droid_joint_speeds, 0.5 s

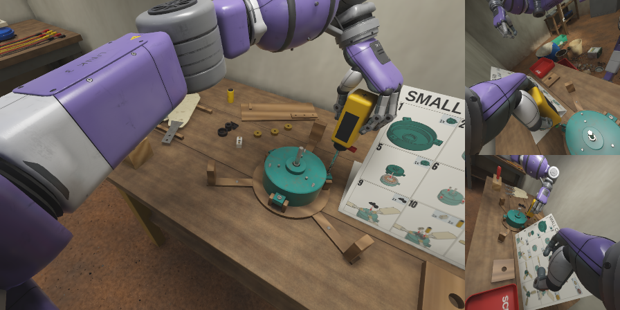R joints 101 75 -42 99 108 -89 -26, 463 -332 322, 0 0 -100, 61 79 0, 16, tips 17 25 106, 17 69 108, 6 44 74, -10 40 66. L joints 117 16 -80 48 121 -90 -72, 577 28 220, -7 -1 -100, 29 96 -3, 36, tips 15 -19 125, 20 -71 126, 4 -70 125, -12 -66 122. Torso joints 411. Base. Head 32 47. Camera 161 42 491, 58 36 -73, 53 -85 0

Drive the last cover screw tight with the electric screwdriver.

[0.00, 0.00, 0.00, 0.00, 0.00, 0.00, 0.00, 0.83, 0.000, 0.000, 0.000, 0.000, 0.000, 0.000, 0.000, 0.000, 0.000, 0.000, 0.000, 0.000, 0.02, -0.15, 0.01, -0.27, -0.02, -0.20, -0.28, 0.78, 0.000, 0.000, 0.000, 0.000, 0.000, 0.000, 0.000, 0.000, 0.000, 0.000, 0.000, 0.000, 0.000, 0.000, 0.000, 0.000, 0.00, 0.00]
